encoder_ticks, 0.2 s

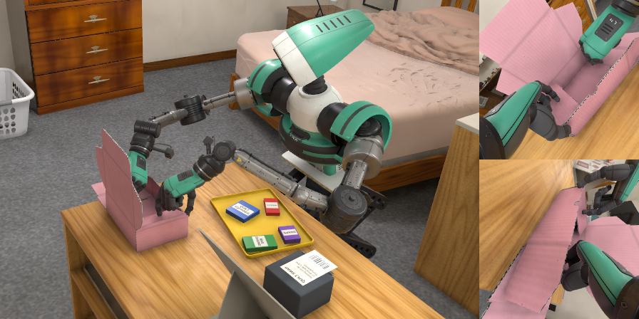R joints 78 35 -55 86 65 -52 -53, 703 -91 842, 63 -10 -77, 17 99 1, 0, tips 7 39 122, 17 50 123, 6 45 59, -10 43 55, -22 41 51. L joints 85 38 -58 99 53 -73 31, 640 96 893, 12 -2 -99, -93 36 -12, 37, tips 15 -10 124, 15 -81 125, 6 -43 67, -10 -41 60, -22 -40 54. Torso joints 132. Base. Camera 1216 1120 1717, -53 -69 -49, -82 57 7
2930,2444,1420,3029,2785,1452,1447,0,7,39,122,17,50,123,6,45,59,-10,43,55,-22,41,51,3020,2485,1390,3173,2647,1212,2402,37,15,-10,124,15,-81,125,6,-43,67,-10,-41,60,-22,-40,54,132,0,0,2048

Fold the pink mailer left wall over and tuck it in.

2921,2432,1411,3000,2794,1458,1426,0,18,67,110,22,27,110,7,45,62,-10,44,55,-21,41,51,3068,2415,1362,3065,2679,1121,2370,41,15,-7,125,15,-87,126,6,-43,71,-10,-40,62,-22,-40,56,130,0,0,2048
